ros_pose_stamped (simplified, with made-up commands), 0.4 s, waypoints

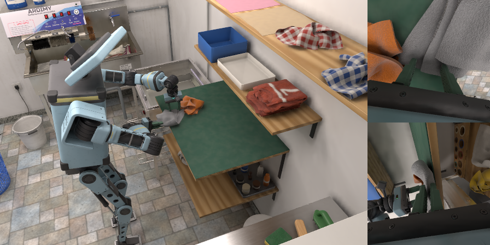R 387 64 910, 96 20 -20, -20 -5 -98, 8. L 508 174 914, 3 -1 -100, -99 13 -3, 51. Base. Camera 157 -1357 2092, 20 75 -64, 95 -30 -5
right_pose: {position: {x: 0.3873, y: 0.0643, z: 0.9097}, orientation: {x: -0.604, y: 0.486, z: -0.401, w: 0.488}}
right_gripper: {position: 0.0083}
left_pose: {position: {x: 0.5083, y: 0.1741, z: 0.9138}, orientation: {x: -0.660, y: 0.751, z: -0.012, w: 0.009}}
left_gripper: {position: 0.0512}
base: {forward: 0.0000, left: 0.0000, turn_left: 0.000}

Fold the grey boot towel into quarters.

right_pose: {position: {x: 0.3869, y: 0.0642, z: 0.9099}, orientation: {x: -0.603, y: 0.486, z: -0.402, w: 0.489}}
right_gripper: {position: 0.0066}
left_pose: {position: {x: 0.5059, y: 0.1741, z: 0.9042}, orientation: {x: -0.663, y: 0.748, z: -0.016, w: 0.010}}
left_gripper: {position: 0.0414}
base: {forward: 0.0002, left: 0.0000, turn_left: 0.000}
